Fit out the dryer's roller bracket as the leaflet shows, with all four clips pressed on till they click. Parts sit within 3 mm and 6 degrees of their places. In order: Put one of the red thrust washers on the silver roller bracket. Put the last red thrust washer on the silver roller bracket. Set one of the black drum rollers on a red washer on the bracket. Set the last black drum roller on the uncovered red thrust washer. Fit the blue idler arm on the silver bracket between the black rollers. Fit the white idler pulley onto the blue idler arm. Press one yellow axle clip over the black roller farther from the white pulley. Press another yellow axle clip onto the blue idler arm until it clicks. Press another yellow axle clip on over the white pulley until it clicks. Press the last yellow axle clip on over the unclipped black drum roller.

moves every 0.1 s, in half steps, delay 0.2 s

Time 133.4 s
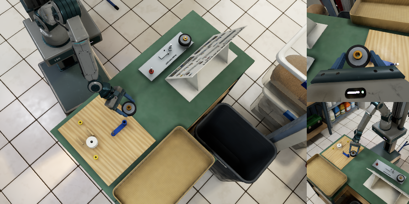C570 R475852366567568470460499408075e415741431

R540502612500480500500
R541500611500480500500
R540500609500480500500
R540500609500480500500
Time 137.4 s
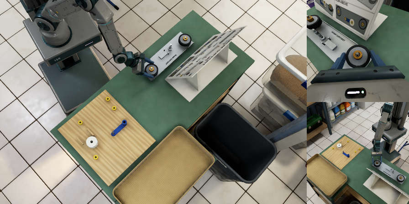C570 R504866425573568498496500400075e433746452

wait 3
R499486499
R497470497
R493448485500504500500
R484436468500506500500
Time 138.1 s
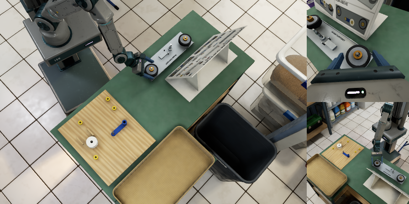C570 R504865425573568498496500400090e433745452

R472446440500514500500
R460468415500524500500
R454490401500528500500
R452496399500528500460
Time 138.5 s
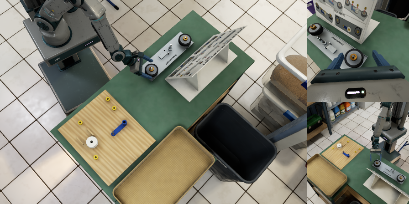C570 R501854419573568494491500400090e424738451

R451500398500526500460
R451500398500526500460
R451500398500526503482
R449500399500528503500
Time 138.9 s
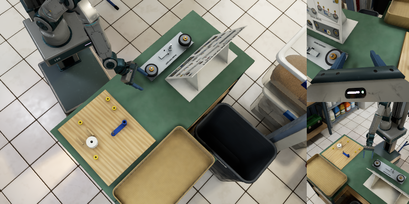C570 R491853399570568480472500404061e420737446

R449500399500528500500
R449500399500526500500
R451498398500526500500
R451502401500526500500
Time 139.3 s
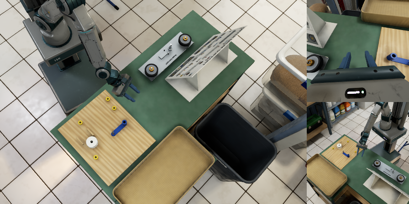C570 R481853378564569467454500411043e418739440

R454514409500524500500
R460522420499520501500
R472528446499512501500
R485524469
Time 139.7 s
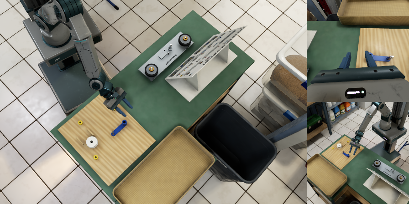C570 R471854358558569457439501420043e417742432

R494514489
R497506497
hold
hold
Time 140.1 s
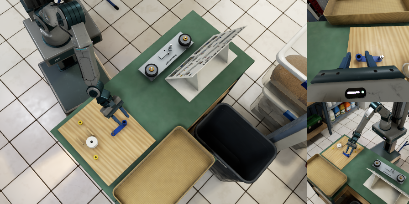C570 R467859350555569453435500424043e419747427

hold
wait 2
R501508499
R503516497
R504530496
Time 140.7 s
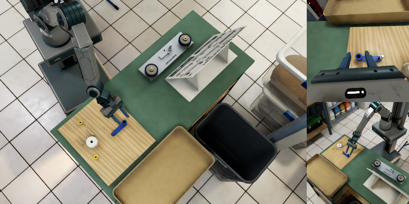C570 R467859350555569453435500424043e419747427

R504538496
R504534496
R503524497
R501512499
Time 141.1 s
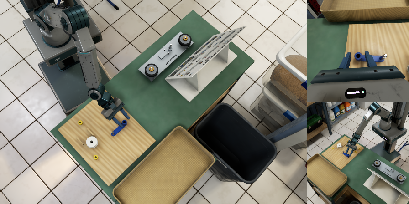C570 R468865349555569453435500424043e422751425

R500506500
hold
hold
R500500500500500500460
R500500500500500500460
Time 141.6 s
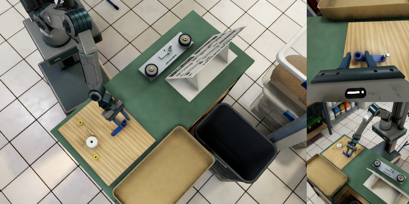C570 R468868349555569453435500424043e424753424

R500500500500500500464
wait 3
R500486500
R500466500
R502436507
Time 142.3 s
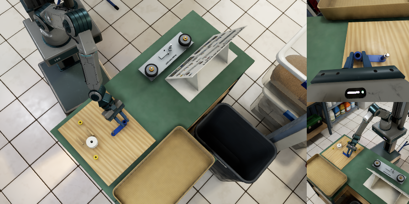C570 R468868349555569453435500424024e424753424

R506418520
R520426546
R536448575
R548476595
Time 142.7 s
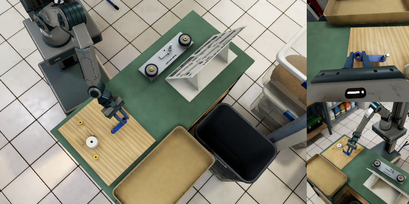C570 R468857350555569453435500424024e418745428

R551492601500498500500
R546502602e537492580
R548502603e543498594
R549500605e548506606
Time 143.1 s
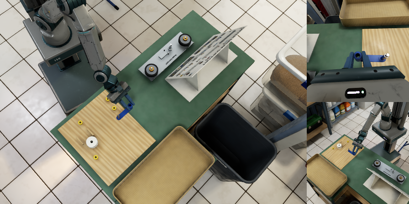C570 R477850368555569453436500423024e420739443

R549502602e545512615
R549502602500500500500e541518619
R548502603e534522621
R549500605500498500500e524526622
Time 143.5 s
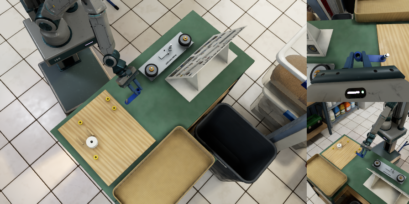C570 R487850389555569454436500423024e429739463

R549500602e516530620
R549500602e509532616
R549500602e501532609
R548500603e494532602
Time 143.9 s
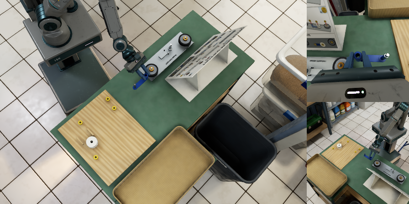C570 R497850410556569454437500423024e434744488

R548502603e488532591
R551500603500498500500e484528578
R549500602e483522561
R549500602
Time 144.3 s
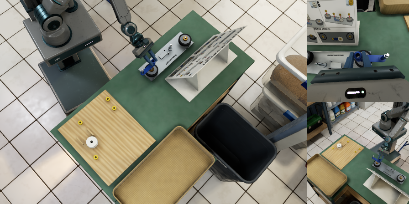C570 R507850431556569454437500423024e433750509

R546500602
R545500598
R542498589
R533500567500498500500
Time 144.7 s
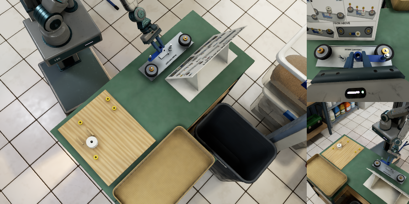C570 R517851452556569454437500422024e429753518

R521500545e500500497
R509500522e500498494
Re501498496
hold
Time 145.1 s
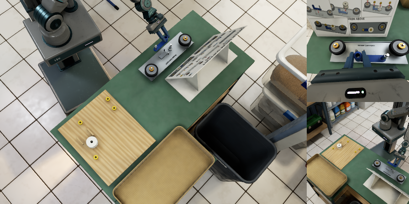C570 R524851467556569455438500422024e429754520

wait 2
R499498499
hold
R499496499
R499498499
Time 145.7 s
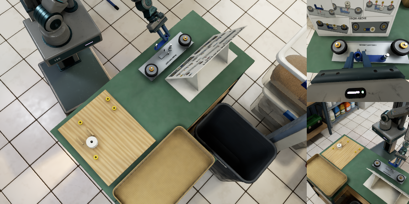C570 R525851468557569455438500422024e429754520

hold
hold
hold
hold
hold
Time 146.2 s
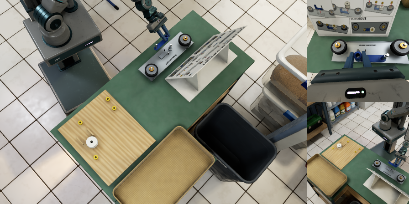C570 R525851467557569455438500422024e428753520

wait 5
R508498494
R519498485
R529500475
R533502471
R525506477
R514512488
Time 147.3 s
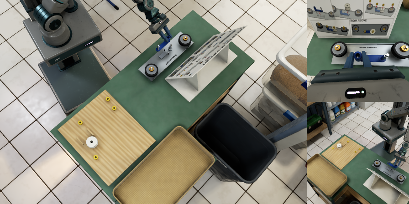C570 R528851465556569455438500422024e431754516

R506516497
R501516499
R500514500
R499512501
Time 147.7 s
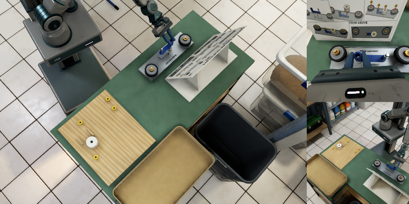C570 R532853462556569455438500422024e435756514

R497510500
R499510499
hold
hold
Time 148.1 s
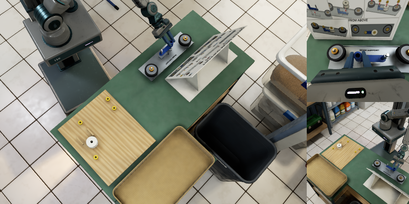C570 R532856462556569455438500422024e436759516

hold
R500510500
R500520500
R500532500
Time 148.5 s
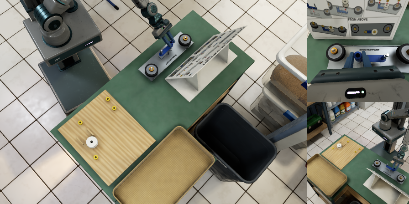C570 R532857462557569455438500422024e437759516

R500534500
R499526499
R500514500
R499506499
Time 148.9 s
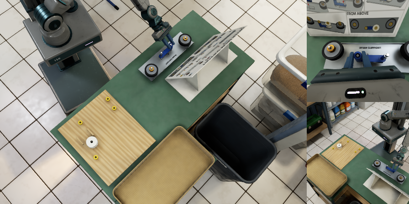C570 R532863462556569455438500422024e439764519

R500504500500500500515
hold
hold
hold
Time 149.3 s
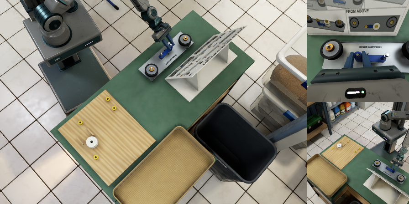C570 R532865462556569455438500422037e439767520

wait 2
R499484499
R494466494500500500535
R482446478500502500500
R466440457501504501500
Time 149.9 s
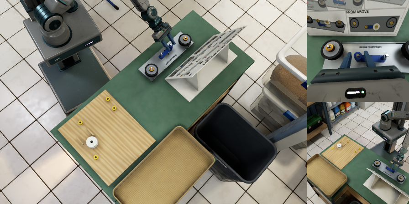C570 R532863462557569455438500422039e439766520

R449456432
R436480417501504501500
R430496411501504501500
R430500408503506503500
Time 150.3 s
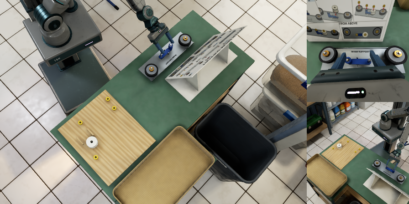C570 R524853451555570454436500423074e434755514

R428500404e505490474
R430500406501504501500
R430500408501504501500
R430500408501506501500
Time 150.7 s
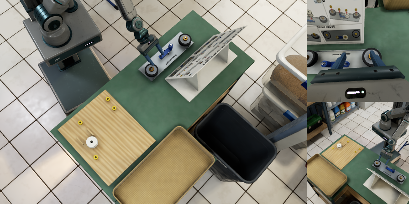C570 R509853432553571454434501425074e434753511

R428500407501506501500
R428500407500504503500
R428500407500504503500
R430500408503506503500
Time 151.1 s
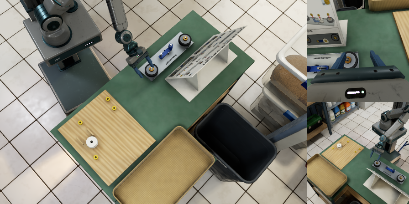C570 R495853414551572453431501427074e437753504

R430500408
R428500407501504501500e518502429
R428500407501504501500e519508427
R430500408501506501500
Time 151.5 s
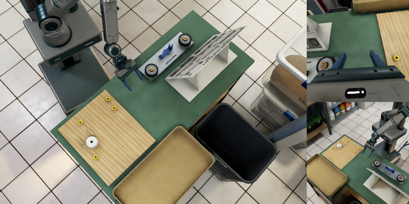C570 R480853395548573452429501429074e441752491

R430498408501506501500
R430500408501504501500
R430500408501504501500e505512414
R428500407501506501500e503516415
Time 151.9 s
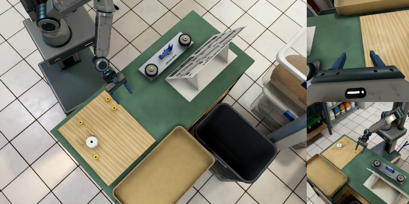C570 R466853376546574451427501432074e444753475

R430500408502506504500e496516414
R430498408e489516413
R428500407501504501500e486520413
R428498407501504501500e484522413
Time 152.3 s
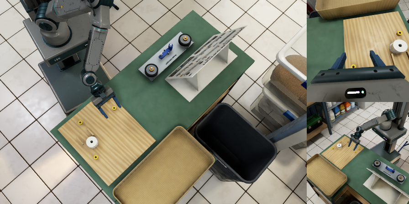C570 R451853357543576451425500434074e444756457

R430498408501506501500e482524414
R430502408e478528416
R434516415501504501500e478536416
R441530425501504501500e480542423
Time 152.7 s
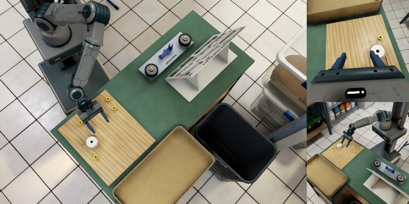C570 R437853338540577451423500437074e441760439

R462534450e487538444
R478530471
R493516490
R497506497
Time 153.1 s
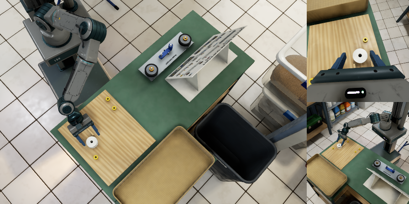C570 R426859325539578451421500438074e437768423

hold
hold
R500500500
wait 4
R501510499
R503524497
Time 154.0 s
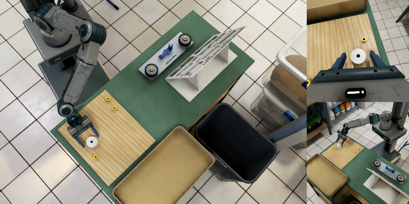C570 R426860324539578451421500438074e437770421

R504538496
R503546494
R501542496e510534487
R500532497
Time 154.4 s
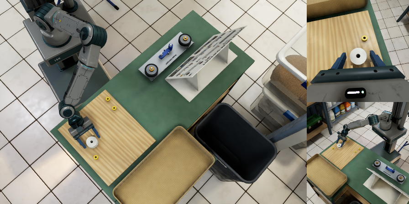C570 R427866323539578451421500438074e437772420

R503518500
hold
hold
R500502500500500500460
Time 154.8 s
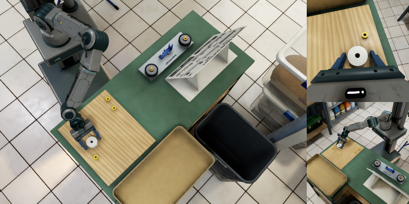C570 R427871323539578451421500438074e438777418

R500500500500500500460
R500500500500500500460
R500500500500500500490
R500500500500500500490
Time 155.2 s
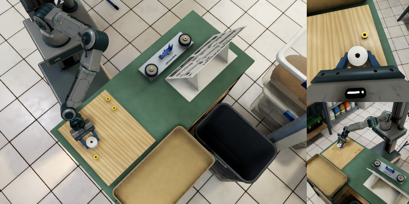C570 R427871323539578450421500438055e438778418

R500500500500500500490
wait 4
R500486500
R501466501
R504434507
R510416518500498500500e495442540
R529424545500490500500e503442555
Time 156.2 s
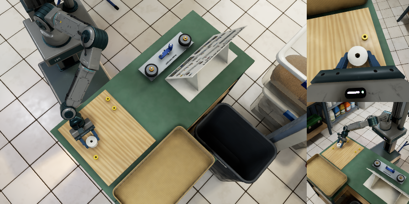C570 R427867323539578450421500438055e438775419

R551450574500482500500e512450566
R565478592500478500500e515458572
R568492597500478500500e516466570
R569502599501478499500e515472569
